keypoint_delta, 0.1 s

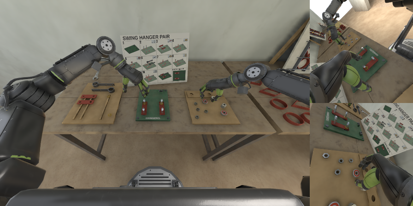R 295 423 391, 1 100 1, -81 0 58, 40, tips 15 19 125, 24 74 126, 6 74 125, -10 41 66, -21 39 59. L -99 364 374, -2 100 -7, -97 0 25, 96, tips 15 9 124, 24 -100 126, 6 -103 125, -10 -40 66, -21 -39 59. Base. Head 0 50. Camera 464, 0 77 64, 100 0 0

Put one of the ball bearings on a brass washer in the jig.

R500500500503500497496500503t500500500i500500500m500500500r500500499l500500499 L482501509520499480481500517t500485500i500508499m500512500l500499499 B500500500
